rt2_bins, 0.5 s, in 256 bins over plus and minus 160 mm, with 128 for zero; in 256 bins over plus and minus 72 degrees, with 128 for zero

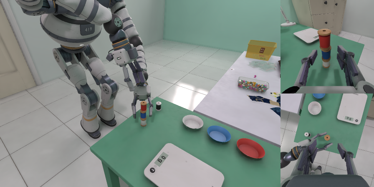R 509 -97 639, 33 9 -94, 26 -97 -1, 64. L 532 -85 485, 60 -72 -34, -77 -64 0, 60. Camera 886 -509 945, -55 64 -54, 77 64 -2

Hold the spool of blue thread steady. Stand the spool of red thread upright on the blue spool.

0 128 128 129 128 128 128 120 103 158 143 128 128 128 126
